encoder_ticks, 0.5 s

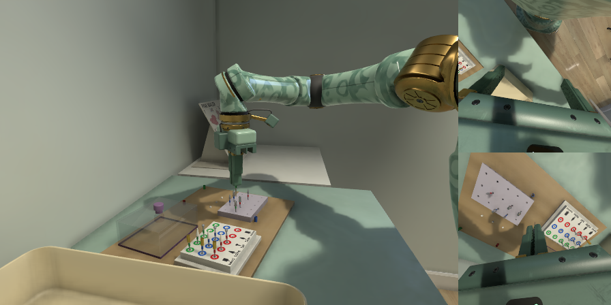R joints -40 80 53 118 123 -116 59, 355 -485 123, -1 -1 -100, 0 100 -1, 3. L joints 134 13 -81 119 -89 107 -106, 286 1 319, 0 0 -100, 0 100 0, 110. Torso joints 252. Base. Camera 611 65 335, -39 -89 -24, -92 40 0
1591,2955,2651,3391,3452,726,2715,3,3571,2194,1127,3400,1040,3263,842,110,252,0,0,2048

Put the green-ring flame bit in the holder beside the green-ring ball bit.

1553,3186,2562,3294,3415,978,2679,0,3571,2194,1127,3400,1040,3263,842,110,252,0,0,2048
